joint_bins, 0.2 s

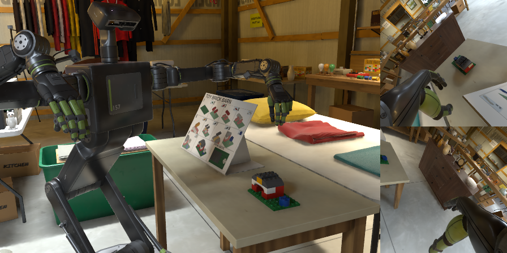R joints 91 93 -61 121 -92 83 -151, 377 -399 309, 0 0 -100, 100 0 0, 96, tips 15 -12 123, 21 106 124, 4 106 125, -13 107 122, -28 104 102. L joints 93 69 -87 85 108 -62 -28, 529 367 207, 1 -1 -100, -76 65 -1, 44, tips 15 -17 124, 23 -76 125, 7 -76 126, -10 -41 66, -22 -39 59. Torso joints 346. Base. Camera 1096 -813 496, -63 74 -23, 77 64 -3

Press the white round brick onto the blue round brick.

128 128 128 128 128 128 128 255 128 128 128 128 128 128 128 128 128 128 128 128 128 128 128 121 150 136 126 151 109 78 117 128 128 128 128 128 128 128 128 128 128 128 128 128 128 128 128 128 128 128
